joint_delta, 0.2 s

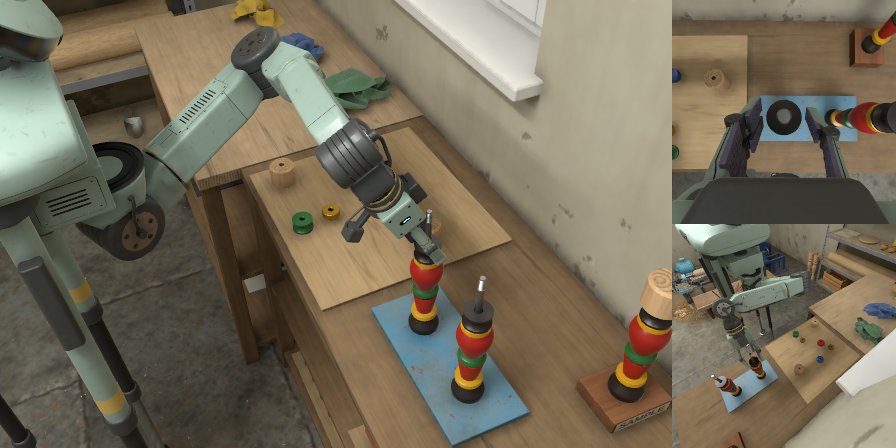R joints -22 111 73 117 93 96 88, 642 -276 223, 50 -4 -87, -8 -100 0, 56. Torso joints 595. Base. Camera 217 -881 953, 30 67 -68, 89 -46 -6

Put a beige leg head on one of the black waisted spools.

R499505491506491506494500 B500500500
